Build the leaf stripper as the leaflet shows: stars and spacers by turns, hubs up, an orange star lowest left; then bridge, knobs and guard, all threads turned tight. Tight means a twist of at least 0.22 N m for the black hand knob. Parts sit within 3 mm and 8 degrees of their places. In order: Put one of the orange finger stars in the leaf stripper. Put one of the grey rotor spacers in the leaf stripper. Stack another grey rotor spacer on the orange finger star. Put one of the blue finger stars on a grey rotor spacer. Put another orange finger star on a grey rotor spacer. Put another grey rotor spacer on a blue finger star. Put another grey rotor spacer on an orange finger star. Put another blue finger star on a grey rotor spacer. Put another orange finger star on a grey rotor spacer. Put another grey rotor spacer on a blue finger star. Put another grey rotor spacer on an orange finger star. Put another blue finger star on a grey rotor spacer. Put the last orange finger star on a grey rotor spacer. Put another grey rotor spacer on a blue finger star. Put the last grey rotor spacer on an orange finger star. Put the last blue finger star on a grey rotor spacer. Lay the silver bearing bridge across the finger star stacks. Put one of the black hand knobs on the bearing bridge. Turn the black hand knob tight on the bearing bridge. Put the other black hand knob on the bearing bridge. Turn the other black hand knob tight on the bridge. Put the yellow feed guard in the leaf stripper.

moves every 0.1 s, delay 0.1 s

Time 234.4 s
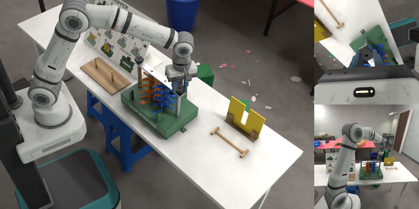C548 R521754501500600500402500483035e432668505

R500500500500561500500
R500500500500561500500
R500500500500561500500
R500500500499561500500
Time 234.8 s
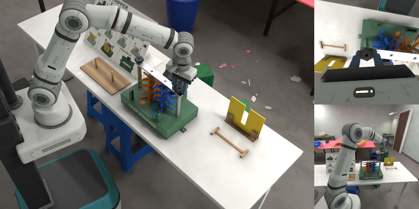C548 R520754501499600500423499564035e432668505

R500500500499561500500
R500500500499561500500
R500500500499561500500
R500500500499561500500
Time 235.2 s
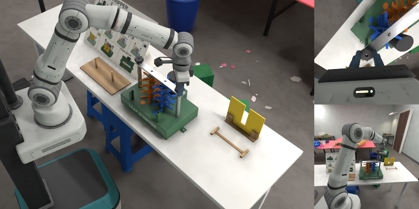C548 R520754501500600501499499600035e432668505

R500500499500561500500
R500501499500561500500
R500501499500560500500
R500501499500560501500
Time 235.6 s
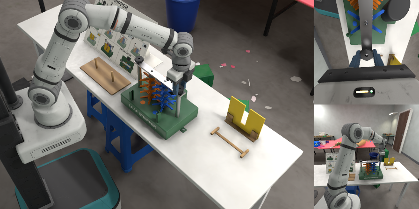C548 R521754501500600501576499565035e432668505

R500501499500561501500
R500501499500561501500
R500501499500561501500
R500501499500561501500
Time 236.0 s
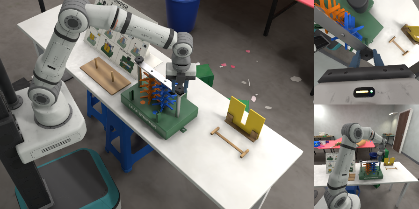C548 R521754501501600501600499496035e432667505

R500501499500561501500
R500501499500559500500
R499501499500549500500
R499500499500536500500
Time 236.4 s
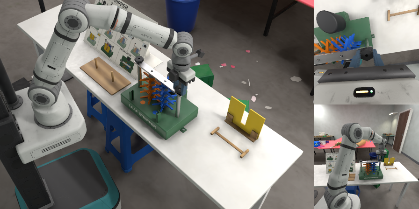C548 R521754501501600500554499416035e432667505

R499500499500520500500
hold
hold
hold
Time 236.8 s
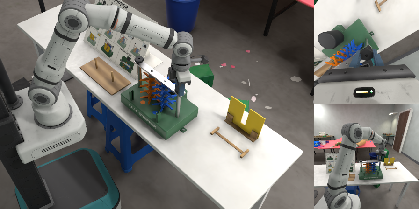C548 R521754501501600500522500403035e432667505

R499500499500500500512
hold
hold
hold
R500500500
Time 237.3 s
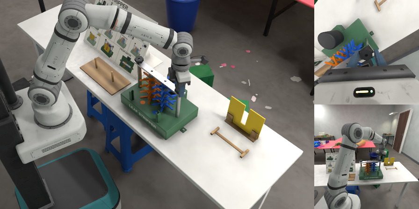C548 R521754501501600500522500402047e432667505

hold
R500500500500492500500
R500500500500478500500
R500500500500462500500
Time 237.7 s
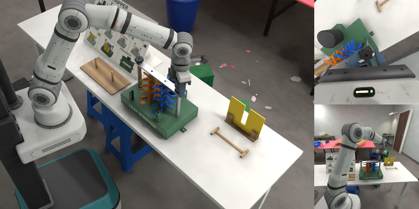C548 R521754501501600500530499405047e432667505

R500500500500450501500
R500500500500443501500
R500500501500440500500
R500500500501439500500
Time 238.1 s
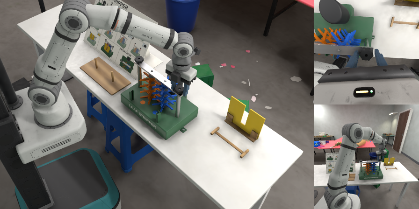C548 R521754501500600500585500448047e432668505

R499499500500439500500
R500500500500439500500
R500500500500439500500
R500500500500439500500
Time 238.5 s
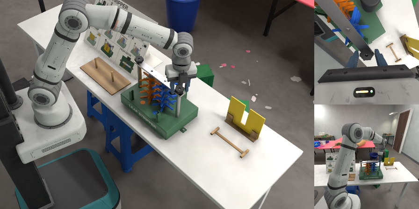C548 R521754501500600500598500521047e432668505

R500500500500439500500
R499499500500439500500
R499499500500439500500
R500500500500439500500
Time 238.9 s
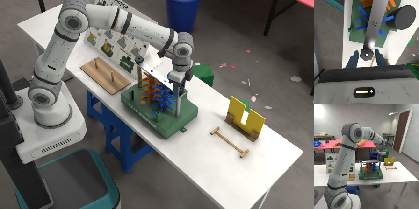C548 R521754501500600500537500593047e432668505

R500500500500440500500
R500500500500440500500
R500500499500439500500
R500500500500439500500
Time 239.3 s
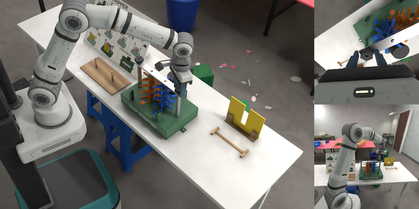C548 R521754501500600500454500589047e432668505

R500500500500439500500
R500499500500439500500
R500499500500439500500
R500500500500439500500
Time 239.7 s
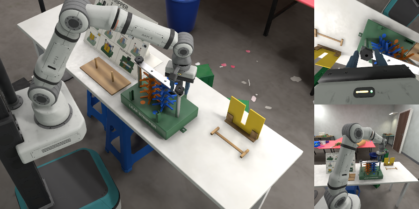C548 R521754501500600500403500522047e432668505

R500500500500439500500
R500500500500446500500
R500500500500458499500
R500500500500473499478
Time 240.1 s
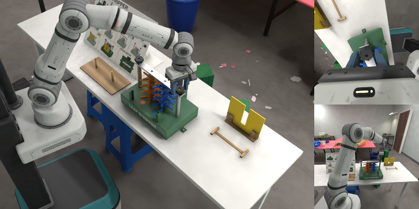C548 R521754501500600500416500445047e432668505

R500499500500487500500
hold
R500500500
hold
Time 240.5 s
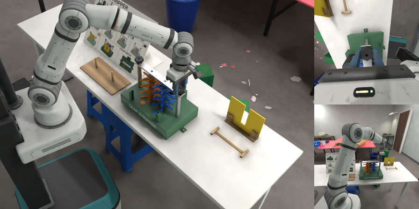C548 R521754501500600500427500431035e432668505

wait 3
R500500500500514500500
R500500500500530500500
R500500500500546500500
R500500500500555500500
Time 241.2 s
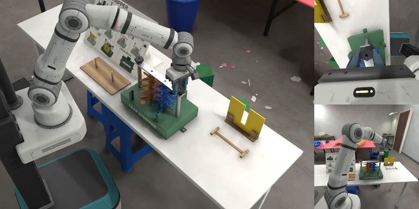C548 R521754501500600500415500447035e432668505

R500500500500559500500
R500500500500560500500
R500500500500561500500
R500500500500561500500
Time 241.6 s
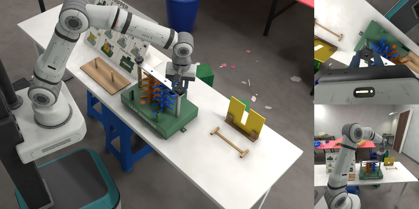C548 R521754501500600500403500525035e432668505

R500500500500561500500
R500500500500560500500
R500500500500560500500
R500500500500561500500
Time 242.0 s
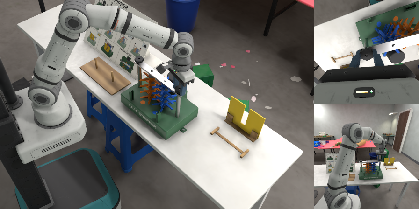C548 R521754501500600500456500590035e432668505

R500500500500561500500
R500500500500561500500
R500500500500561500500
R500500499500559500500
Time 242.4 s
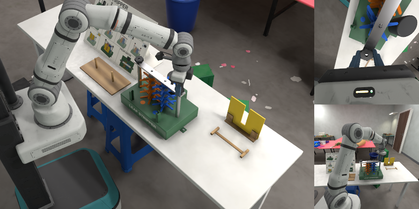C548 R521754501500600500540500592035e432668505

R500500499500548500500
R500500499500537500500
R500500499500530500500
R500500499500526500500
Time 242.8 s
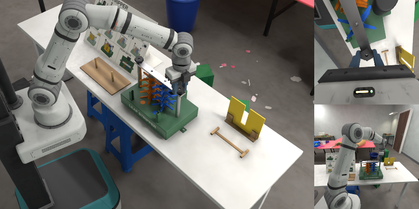C548 R521754501500600500589499545035e432668505

R500500499500522500500
R500500499500518500500
R500500499500510500500
R500500499500504500500
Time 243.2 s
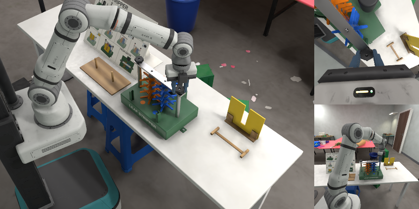C548 R521754501500600500599500517035e432668505

hold
hold
R500500499500507500500
R500500499500513500500
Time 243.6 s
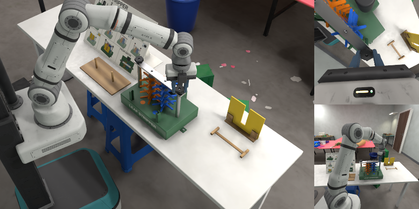C548 R521754501500600500599500511035e432668505

R500500499500511500500
hold
R500500499500502500500
hold
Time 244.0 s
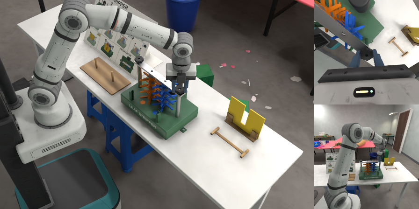C548 R521754501500600500600500499035e432668505

R500500499500501500513
hold
hold
hold
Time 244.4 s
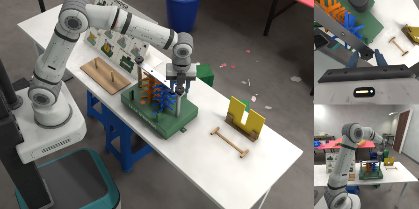C548 R521754501500600501600500498048e432668505

R500498500
R500490500500497500500
R502481501501492500500
R509477501503482500500
R517480501504473501500
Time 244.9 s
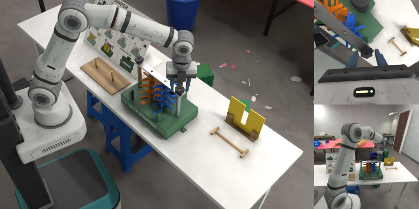C548 R521751501500600501600500503048e431667505

R524490502505465502500
R527499503505461502500
R526505502505459503500
R523507501505459504500
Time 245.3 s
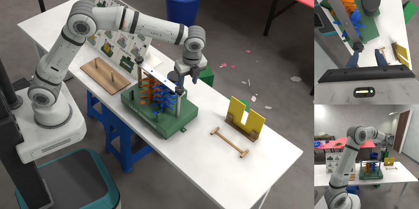C548 R530745502496600507588500547048e440672504

R520508501505459505500
R519508500504459505500
R518509500503458505500
R517509500502458505500
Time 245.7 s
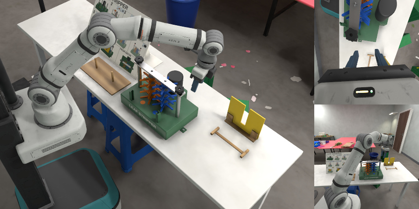C548 R538748502485599508548500588048e455684503

R517509499501459505500
R517508498500459506482
R517509498499459506500
R517509498498459506500
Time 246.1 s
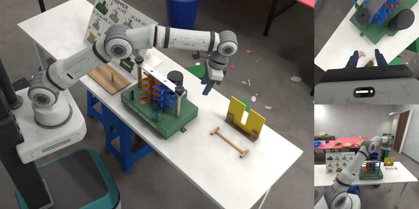C548 R546752502475597498490500600048e467697506

R518509497497459505500
R519509497497459505500
R519509497496459505500
R520508497495459504500
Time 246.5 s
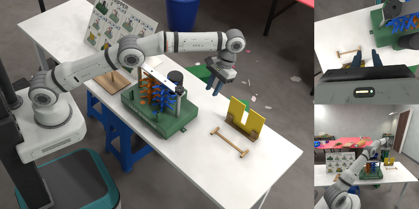C548 R553756501475594479437500577030e476712510

R521508497495459503500
R523509497495458502500
R525510498494458501500
R526508499494459500500
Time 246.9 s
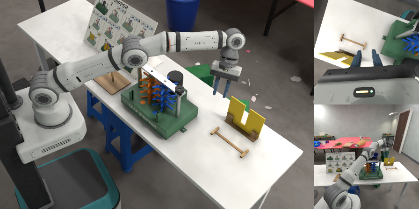C548 R562760500488591461404500529030e477714515

R528509500494459499500
R530510500494459499500
R532510501494460498500
R533509502495463497500
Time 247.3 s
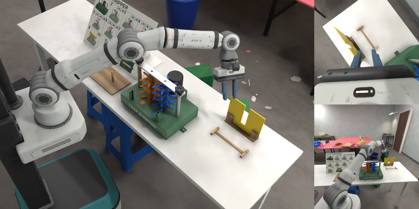C548 R573764500514587453404499471030e473708517

R530508502497471497500
R524506501498480497500
R514503500500489498500
hold
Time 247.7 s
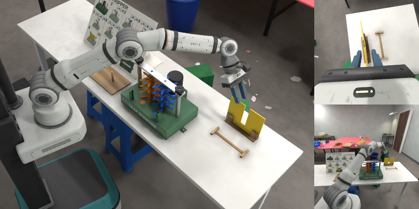C548 R586767501535584459425499434030e473707516

R500499500
hold
R500502500
R499508500
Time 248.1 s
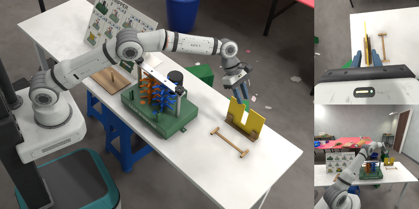C548 R587767501537584461427500431030e473707516

R499516500
R499520500
R500520500
R499515500
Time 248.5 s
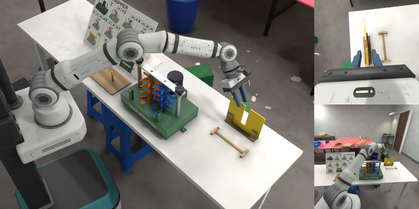C548 R587773501537584461427500432030e473708516

R500509500
R500503500
hold
R500500500500500500470
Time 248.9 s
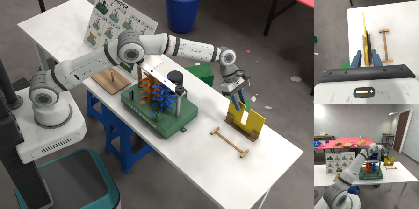C548 R587777501537584461427500432030e474709516

hold
hold
hold
hold
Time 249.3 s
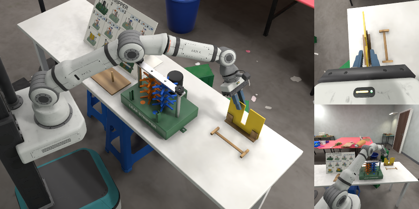C548 R587777501537584461427500432016e474709516

hold
hold
hold
R499489500
R499477500
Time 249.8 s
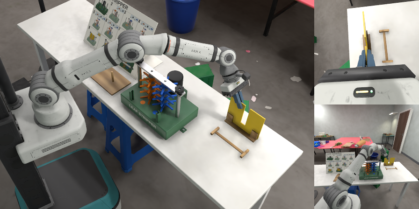C548 R587777501537584460427500432004e474709516

R499458499
R497447499
R491439499
R483437499499501500500
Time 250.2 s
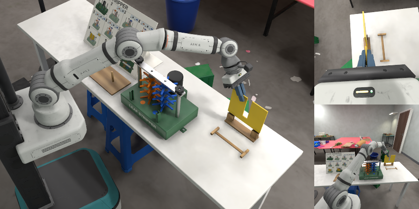C548 R586763500537584461427500432003e472705515

R473439499499502500500
R465444499500502500500
R456450499500502500500
R450455499500503500500
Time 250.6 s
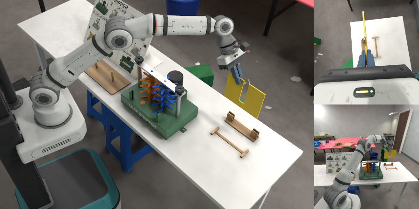C548 R576738500537584459426500433003e462691515

R445461499500503500500
R442467499500503501500
R438474500500502501500
R437480502500502500500
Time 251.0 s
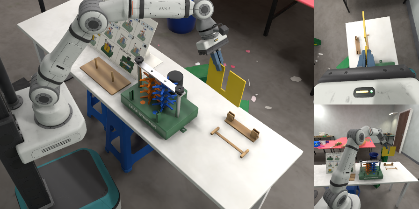C548 R557724500536584459424501435003e441673513

R435487504500502500500
R434493505500502501500
R434501507500502501500
R435508508
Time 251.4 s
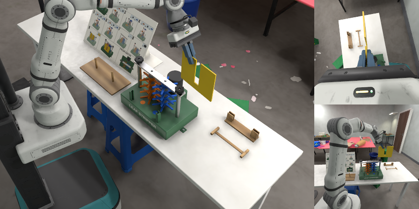C548 R528716501535584458422500438003e416661511

R437517511
R440525513500499501500
R446534516500498501500
R451540517500497500500
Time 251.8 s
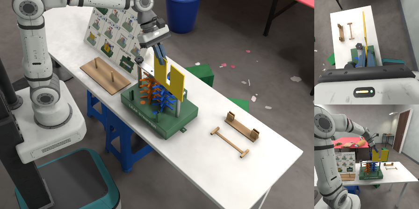C548 R502722505534584457422500438003e393657508

R460544518500496500500
R468544518500495501500
R479537515501496501500
R487527511501497501500
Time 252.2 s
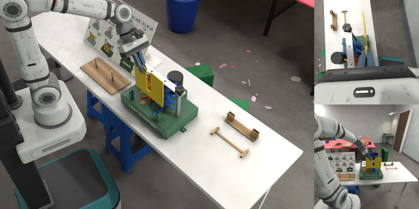C548 R484740512537583459425500433003e382657504

R494514505
R498505502
hold
hold
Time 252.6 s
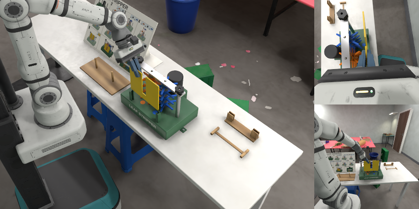C548 R481747515537584461427500432003e383657504

R500502499
R499505498
R499508498
R500509499
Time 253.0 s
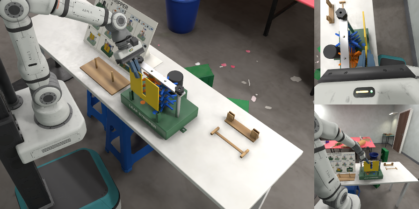C548 R481749514537584461427500432003e383657505

R500511500
R500513500
R500517500
R500522500
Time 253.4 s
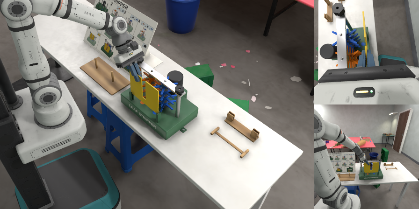C548 R481754514537584461427500432003e385657506

R500523500
R499521500
R500515500
R500510500
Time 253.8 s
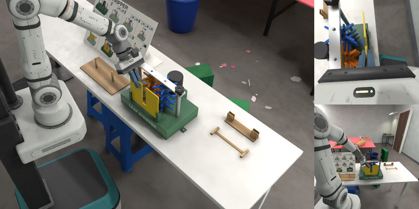C548 R481763514537584461427500432003e391657508

hold
hold
hold
R500500501
R500500500500500500512
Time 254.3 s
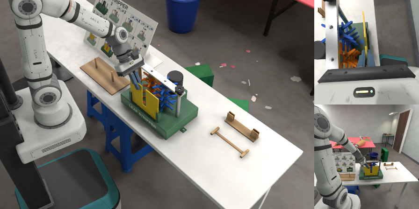C548 R481764514537584461427500432003e392657509

R500500500
hold
hold
R500498500
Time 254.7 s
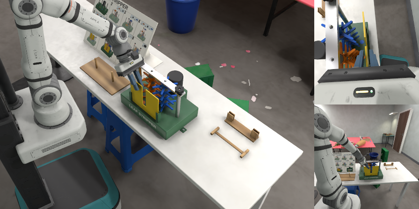C548 R481765514537584461427500432015e393657509

R500488500
R500475499
R500460495
R502450489500501500500
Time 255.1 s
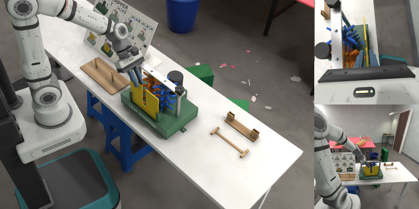C548 R481758514537584461427500431015e389657507

R505447477500500500500
R507450468499499500540
R506461469499499500540
R504473478499500500540
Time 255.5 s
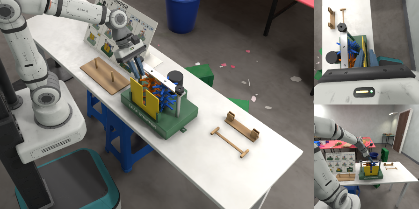C548 R483737504537584461428500431021e378657503

R503487489500501500535
hold
R500500500
hold
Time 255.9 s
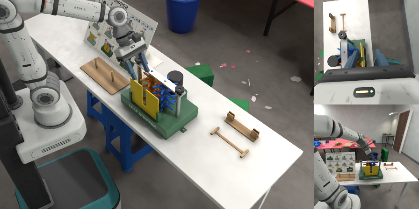C548 R484732500537584461427500432057e375657503

hold
hold
hold
hold
